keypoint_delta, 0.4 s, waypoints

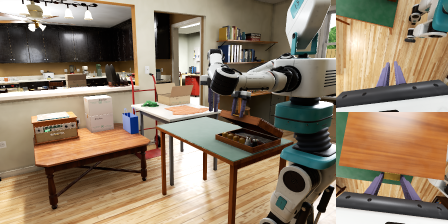R 466 359 1511, -18 98 -11, 52 0 -85, 60. L 221 230 1101, -1 100 0, 79 1 -62, 16. Base. Camera 578, 0 21 98, 100 2 0

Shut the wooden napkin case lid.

R470540480523504508517505519 L500500500
